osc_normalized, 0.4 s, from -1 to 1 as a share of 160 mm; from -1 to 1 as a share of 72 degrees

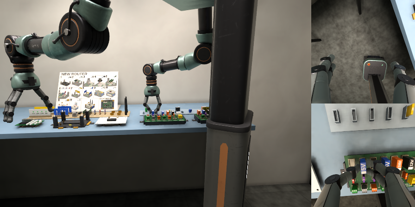R 354 -324 55, -4 0 -100, -85 -53 3, 9, tips 0 -13 145, 12 13 147, -12 13 147. L 545 238 155, 0 0 -100, 0 -100 0, 126, tips 0 75 145, 12 -74 147, -12 -74 147. Base. Camera -186 606 334, 48 -85 -21, -87 -49 -1

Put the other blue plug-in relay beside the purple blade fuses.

[-0.006, 0.009, -0.009, 0.000, 0.000, 0.000, 1.00, 0.000, 0.000, 0.000, 0.000, 0.000, 0.000, 0.000, 0.000, 0.000, 0.000, 0.000, 0.000, 0.000, 0.000, 0.000, -1.00, 0.000, 0.000, 0.000, 0.000, 0.000, 0.000, 0.000, 0.000, 0.000, 0.000, 0.000, 0.000]
